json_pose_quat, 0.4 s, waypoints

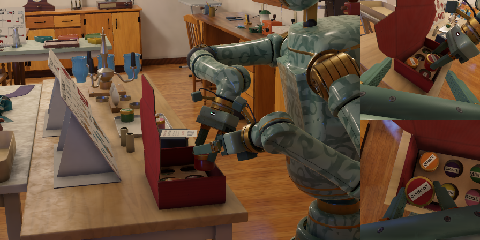R 414 168 120, 40 26 -88, 56 -83 1, 54. L 390 295 184, 55 -75 -36, -81 -59 -1, 110. Base. Camera 513 1667 630, -2 -96 -27, -100 3 -3
{"right": {"position": [0.414, 0.168, 0.120], "rotation": [0.069, -0.927, -0.285, -0.236], "gripper": 0.054}, "left": {"position": [0.390, 0.295, 0.184], "rotation": [0.253, 0.731, -0.378, 0.508], "gripper": 0.110}, "base": [0.000, 0.000, 0.000]}

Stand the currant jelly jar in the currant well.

{"right": {"position": [0.422, 0.170, 0.073], "rotation": [0.068, -0.927, -0.284, -0.236], "gripper": 0.044}, "left": {"position": [0.390, 0.294, 0.184]}}
